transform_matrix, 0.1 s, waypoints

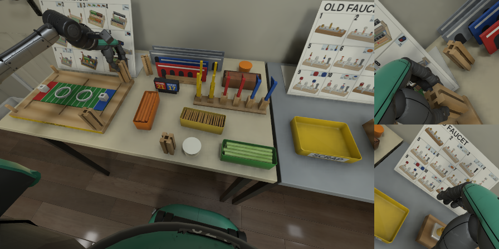R 402 -412 285, 0 0 -100, 100 2 0, 96, tips 15 -12 123, 21 106 124, 4 106 125, -13 107 122, -28 104 102. L 591 406 101, 5 2 -100, -100 5 -5, 27, tips 16 -29 125, 23 -72 128, 3 -71 130, -10 -40 66, -21 -39 60. Base. Head 13 48. Camera 139 18 461, 54 15 -83, 22 -97 -3
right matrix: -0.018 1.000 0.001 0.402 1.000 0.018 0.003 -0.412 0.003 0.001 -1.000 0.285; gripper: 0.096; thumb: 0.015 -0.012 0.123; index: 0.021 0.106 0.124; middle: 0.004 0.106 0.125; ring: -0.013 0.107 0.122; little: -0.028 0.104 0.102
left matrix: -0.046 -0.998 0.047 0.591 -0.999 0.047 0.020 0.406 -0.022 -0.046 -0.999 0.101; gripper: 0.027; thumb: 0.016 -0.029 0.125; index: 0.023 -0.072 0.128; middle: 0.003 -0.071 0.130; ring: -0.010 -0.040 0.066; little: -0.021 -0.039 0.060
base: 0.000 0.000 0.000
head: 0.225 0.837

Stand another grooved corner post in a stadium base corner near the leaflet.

right matrix: -0.018 1.000 0.001 0.402 1.000 0.018 0.003 -0.413 0.003 0.001 -1.000 0.284
left matrix: -0.037 -0.998 0.041 0.590 -0.999 0.037 0.019 0.406 -0.020 -0.040 -0.999 0.090; gripper: 0.013; thumb: 0.016 -0.039 0.123; index: 0.022 -0.068 0.127; middle: 0.003 -0.065 0.129; little: -0.021 -0.039 0.059
base: 0.000 0.000 0.001
